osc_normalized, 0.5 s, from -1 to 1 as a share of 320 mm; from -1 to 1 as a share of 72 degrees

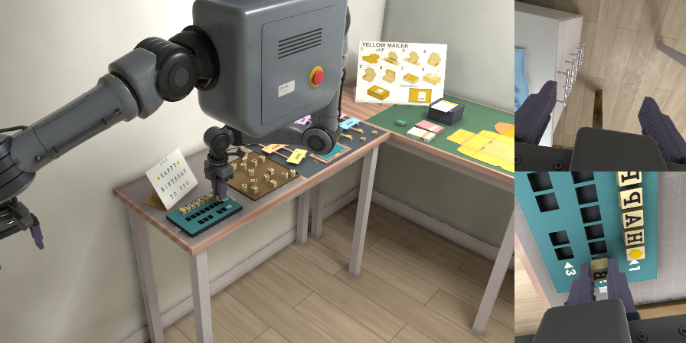R 332 -117 50, 0 0 -100, 100 0 0, 18. L 338 526 185, 0 0 -100, 0 -100 0, 94. Base. Camera -710 743 977, 60 -60 -53, -71 -71 0

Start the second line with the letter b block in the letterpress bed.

[0.000, -0.003, -0.022, 0.000, 0.000, 0.000, 1.00, 0.000, 0.000, 0.000, 0.000, 0.000, 0.000, -1.00, 0.000, 0.000, 0.000]
